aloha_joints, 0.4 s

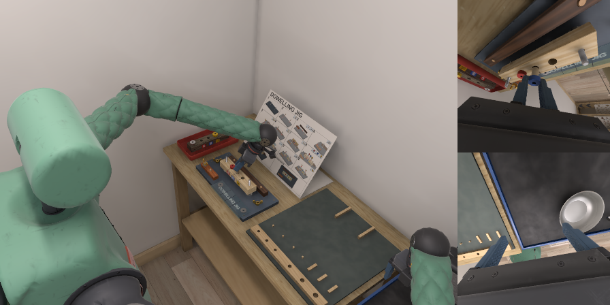R joints 59 49 -60 97 -109 97 -139, 811 -332 199, 0 0 -100, 0 -100 0, 110. L joints 72 51 -90 89 75 -105 -5, 751 434 109, -36 36 -86, -71 -70 0, 21. Torso joints 794. Camera 72 -575 1210, 41 65 -65, 85 -53 1
[1.251, 0.890, -1.570, 1.558, 1.311, -1.841, -0.094, 0.19, 1.031, 0.863, -1.055, 1.692, -1.907, 1.689, -2.424, 1.00, 0.794]

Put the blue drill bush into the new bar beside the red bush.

[1.239, 0.883, -1.572, 1.548, 1.303, -1.830, -0.096, 0.11, 1.031, 0.863, -1.055, 1.692, -1.907, 1.689, -2.423, 1.00, 0.794]
